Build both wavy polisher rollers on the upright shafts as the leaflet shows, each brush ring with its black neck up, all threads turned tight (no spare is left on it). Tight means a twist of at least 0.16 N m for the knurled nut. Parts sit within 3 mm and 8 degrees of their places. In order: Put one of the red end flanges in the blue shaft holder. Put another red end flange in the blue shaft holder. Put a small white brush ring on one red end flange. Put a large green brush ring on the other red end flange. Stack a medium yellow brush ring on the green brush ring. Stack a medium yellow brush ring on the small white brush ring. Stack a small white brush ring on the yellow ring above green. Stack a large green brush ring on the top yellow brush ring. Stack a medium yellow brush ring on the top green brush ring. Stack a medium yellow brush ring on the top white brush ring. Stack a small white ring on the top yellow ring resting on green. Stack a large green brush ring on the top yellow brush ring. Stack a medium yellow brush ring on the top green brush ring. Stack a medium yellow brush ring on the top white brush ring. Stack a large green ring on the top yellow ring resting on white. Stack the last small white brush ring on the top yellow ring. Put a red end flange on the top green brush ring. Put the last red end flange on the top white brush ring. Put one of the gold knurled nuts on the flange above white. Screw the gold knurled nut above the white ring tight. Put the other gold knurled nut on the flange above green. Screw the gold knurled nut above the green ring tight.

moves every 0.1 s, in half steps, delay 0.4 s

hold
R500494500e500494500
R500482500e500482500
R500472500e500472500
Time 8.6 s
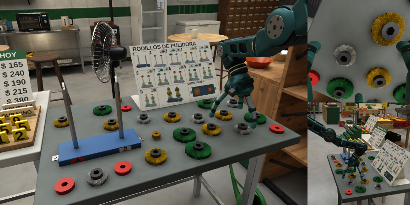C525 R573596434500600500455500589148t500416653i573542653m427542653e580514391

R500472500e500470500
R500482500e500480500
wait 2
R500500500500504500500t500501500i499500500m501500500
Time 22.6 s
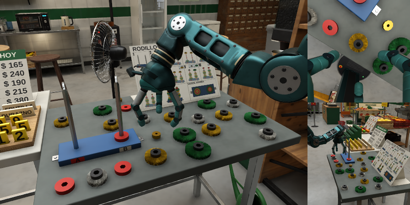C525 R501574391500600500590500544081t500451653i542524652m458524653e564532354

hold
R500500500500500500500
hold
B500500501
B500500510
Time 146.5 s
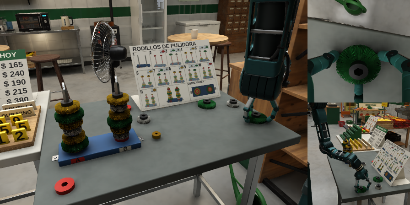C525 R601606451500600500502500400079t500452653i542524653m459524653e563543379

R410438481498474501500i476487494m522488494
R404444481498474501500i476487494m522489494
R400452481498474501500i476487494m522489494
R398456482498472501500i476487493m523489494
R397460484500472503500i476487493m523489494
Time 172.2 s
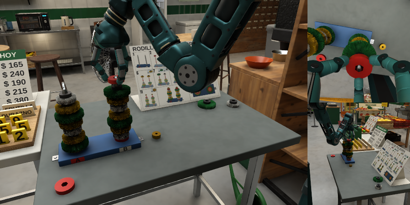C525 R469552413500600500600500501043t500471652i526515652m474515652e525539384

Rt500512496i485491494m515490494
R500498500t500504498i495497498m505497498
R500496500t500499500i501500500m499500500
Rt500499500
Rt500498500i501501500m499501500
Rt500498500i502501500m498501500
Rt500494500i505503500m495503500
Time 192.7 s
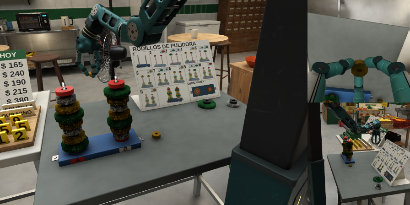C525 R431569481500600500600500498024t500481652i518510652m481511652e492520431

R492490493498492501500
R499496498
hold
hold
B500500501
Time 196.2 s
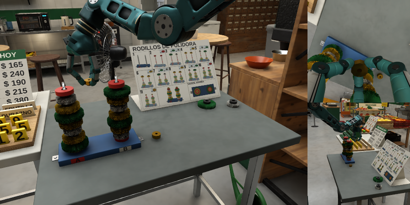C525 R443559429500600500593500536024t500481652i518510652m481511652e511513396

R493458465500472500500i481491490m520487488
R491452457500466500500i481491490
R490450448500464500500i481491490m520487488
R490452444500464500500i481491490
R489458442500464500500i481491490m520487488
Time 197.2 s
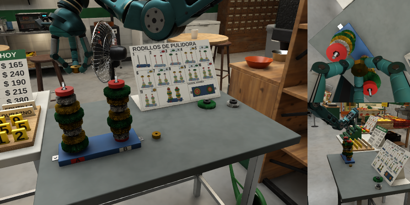C525 R440542410499600501569500573024t500481652i518510652m481511652e505509392

Ri481492490m520487487
Ri481492490m520487487
R500500500i481492490m520487488
Rt499514493i481492490m520487488
R487504493t499514493i481492490m520487488
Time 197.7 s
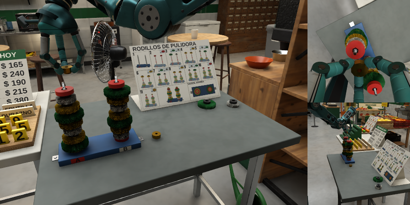C525 R438540401500600500555500584024t500481652i518510652m481511652e502508388

R475508486t499514493i481492490m520487488
R477514487t499514493i481492490m520487488
R490522494t499514493i481492490m520487488
R497522499i481492490m520487488
R500514500i481492490m520487488
Ri481492490m520487488
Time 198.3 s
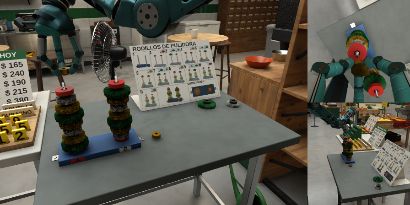C525 R436541400500600500555500583024t500481652i518510652m481511652e501506387

Ri481492490m520487488
Ri481492490m520487488
Ri481492490m520487488
Rt499514493i481492490m520487488
R503500501t499514493i481492490m520487488
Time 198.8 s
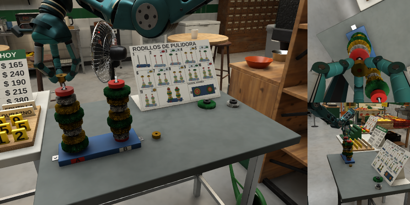C525 R434545399500600500555500583024t500481652i518510652m481511652e501507386

R503502501t499514493i481492490m520487488
R501506502t499514493i481492490m520487488
R500508500t499514493i481492490m520487488
R500512500t499514493i481492490m520487488
R500514500i481492490m520487488
R500514500t499514493i480492490m520487488
R500514500500502500500t499514493i480492490m520487488
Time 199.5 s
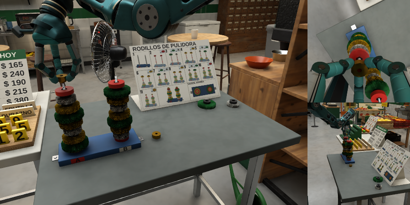C525 R434546399500600500555500583024t500481652i518510652m481511652e501507386

R500510500500530500500t499514493i481492490m520487488
R500504500502568499500t499514493i481492490m520487488
R500500500502592499500i481492490m520487488
R502500499500594500500t499514493i481492490m520487488
R502500499499564503500t499514493i480492490m520487488
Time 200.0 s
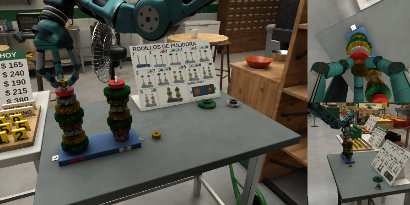C525 R434549399500600500555500583024t500481652i518510652m481511652e501508386

R502500499501526502500t499514493i480492490m520487488
Ri480492490m520487488
Rt499514493i480492490m520487488
R502500499499502498500t499512495i483493492m517489490
R502502499499538498500t500505498i493497497m507495497
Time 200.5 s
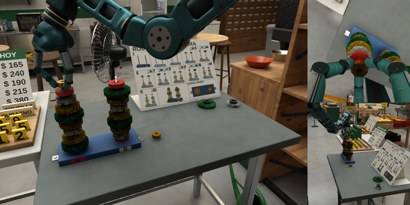C525 R434550400500600500595500530024t500481652i518511652m482511652e507517380

R502502499500580500500t500499500i501500500m500500501
R502500499501568502500t500499500m499500500
R502500499500526500500t500498500i501501500m499501500
R502500499500468500500t500498500i501501500m498501500
R501500502500420500500t500497500i503502500m496502500
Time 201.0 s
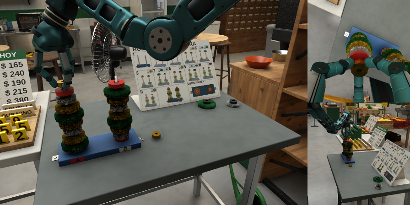C525 R434550400500600500598500517025t500481652i518511652m481511652e507518379

R501500502500396500500t500497499m498501499
R501498502500392500500i501501499
R498498501498426501500t500497500i501500500m499500500
R498498501498468501500
Rm498501501
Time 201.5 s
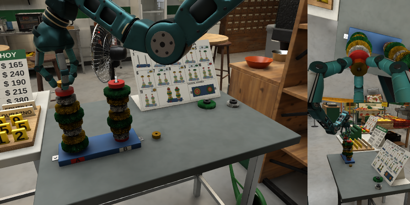C525 R434550399500600500599500516032t500477652i521512652m479512652e508519379

hold
R500498500500498500500t500501500i499500500m500500501
R500500500500464500500t500504500i496498500m503498500
R501500502500422500500m504498500
R499500503500398500500t500504500m504497500
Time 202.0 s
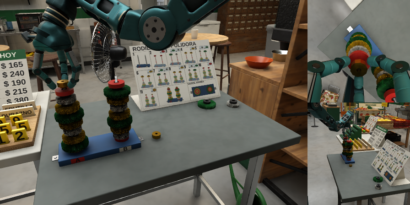C525 R434550400500600500576500565037t500473652i523513652m477513652e504513384

R498500501500396500500t500504500i496498500m504498500
R499500498498456501500t500503499i496498499m504498499
R499498498500542500500t500511495i486492493m514492492
R502500499500594500500t500518491i477487486m524486485
R502498499500610500500t500520489i475486483m527485482
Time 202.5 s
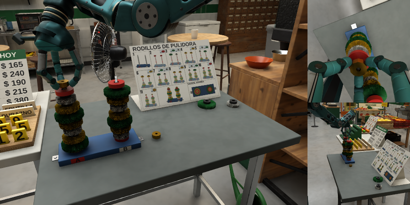C525 R435550400500600501538499592030t500476652i520512652m480512652e499504387

R502498499500614500500t500520489i474485483m527485482
R501498497501614502500i475486483
R501496497501584502500i475486484m526485483
R499496498501538502500
R499496498501510502500
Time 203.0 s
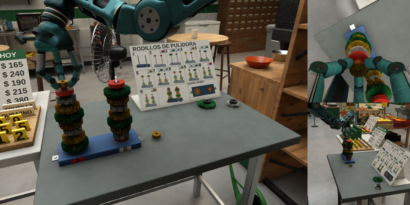C525 R434550400501600500565499576024t500479651i517510651m482510651e503510385

hold
Rt500519491i476487485m525485484
R499496498500528500500t500509496i488493494m513493494
R499496498500572500500t500499500i499500500m501500500
R498496496500574500500i501500500m499500500
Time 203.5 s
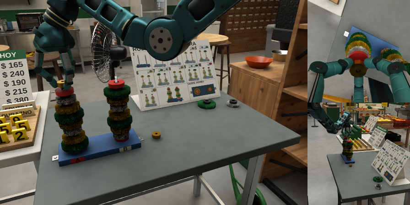C525 R435550400500600500597500526024t500480651i517510651m482510651e507518380

Rt500499500i501501500m499501500
R499500498502480499500t500498499i501500499m499501499
R500502500502428499500t500497500i500500499m498501500
R501502502500398500500m498501500
R499500503498388501500t500499500i500500499
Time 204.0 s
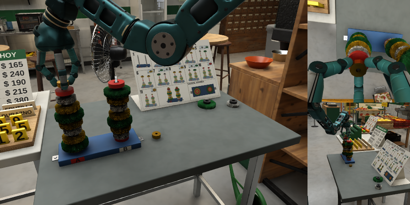C525 R435550400500600499599500490028t500478651i519511652m480511652e508520377

R501500502498416501500
R500498500498462501500t500499500i502501500m499501500
Rt500499501i502501501m498501500
R500498500500500500500t500498501i502501501
Ri502501501
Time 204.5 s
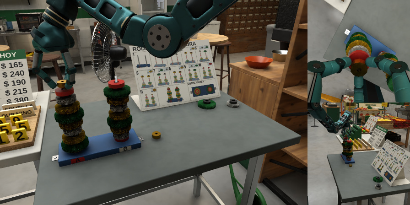C525 R434550399500600500592500540032t500475651i520512651m479512652e506515382

hold
Rt500499501
R500502500500490500500t500502501i498499501m502499501
R500502500500450500500t500504500i497498500m503498500
R500500500500410500500t500505500i496498500
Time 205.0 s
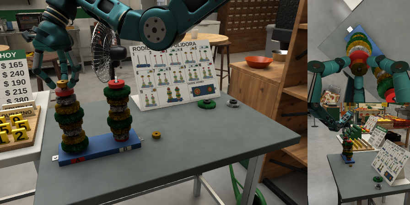C525 R434550399500600500577500564036t500474652i522513652m477513652e504513384

R500498500500394500500t500506500i495497500m504497500
R500498500500408500500t500504500m504498500
R500500500500484500500t500501500i499500500m501500500
R500500500500564500500t500509495i489494494m511494494
R502500499500604500500t500517491i480489488m520488488
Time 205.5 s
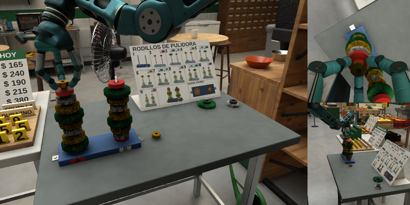C525 R434550400500600500551500586031t500476652i521512652m479512652e501507386

R502498499500614500500t500518490i479488487m522487486
R500496500500614500500t500521489i476486484m525486484
R499496498499606503500t500522488i475486483m526485483
R499496498502566504500
R499496498501524502500
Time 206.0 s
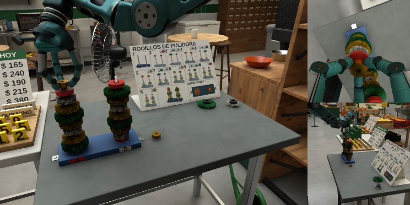C525 R434550400500600501555499583025t500479652i517510652m481511652e501508386

hold
hold
R499496498500546500500t500517492i481489489m520488488
R499496498500584500500t500506498i493496497m507496497
R499496498501564502500t500499500i501500500m499500500
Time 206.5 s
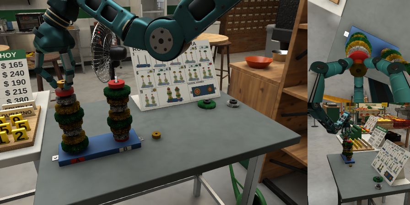C525 R435550400500600500596500527024t500479652i517510651m482511651e507518380

R499496498503514501500t500499500
R499498498502456499500t500498500i501501500m499501500
R500500500499412498500t500498499i501500499m498501499
R499500503500392500500t500497500i501501499m497502500
R499500503500396500500m498501500
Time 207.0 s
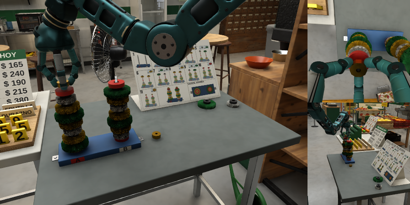C525 R435550400500600499599500487026t500478652i518510652m481511652e508520376

R500500500498434501500t500498500i502501500
R499500498498476501500t500498500i502501501m499501501
Ri502501501
R500498500i502501501
Rm499501500
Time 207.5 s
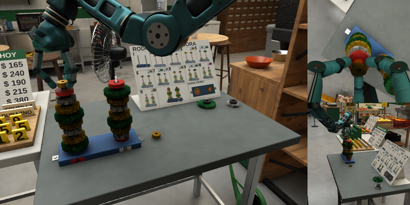C525 R434550400500600501584499555033t500475652i521512651m478513651e505515382

hold
R501500502
R501500502t500499500
hold
hold
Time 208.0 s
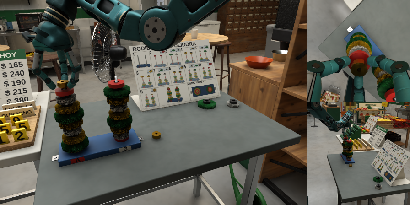C525 R434550399500600500577500564037t500473652i523513652m477513652e504513384

R500500500500454500500t500504500i496498500m504498500
R501500502500408500500
R499500503500392500500i496498500
R498500501500402500500t500504500i496498500m504498500
R499498498500472500500t500499500m504498500
R500498500500554500500t500507497i491495496m509495496
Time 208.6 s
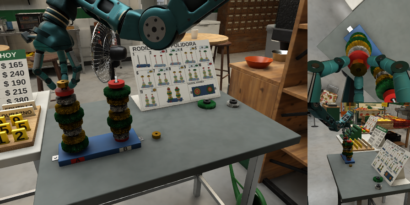C525 R435550400500600500569500573037t500473652i523513652m476514652e503511385

R503500501500600500500t500514493i482490489m519489489
R502500499498612501500t500523489i475485483m527484482
R501498497500612500500t500523489i475486483
R499498498500610500500t500522489
R499496498501576502500i476486484
